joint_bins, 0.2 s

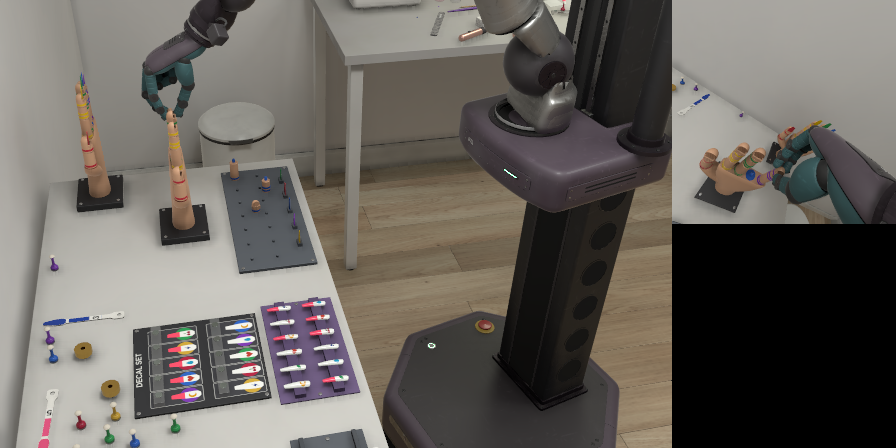R joints 13 36 -21 86 40 26 -38, 625 -254 982, 3 -1 -100, 94 -33 3, 6, tips 15 35 124, 24 56 126, 6 57 125, -10 43 56, -22 42 51. Torso joints 654. Base. Camera 922 966 1629, -37 -72 -58, -90 44 1

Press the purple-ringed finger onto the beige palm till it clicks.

128 128 128 128 128 128 128 33 128 125 128 128 131 128 128 131 128 128 128 128 128 128 128 128 128 128 128
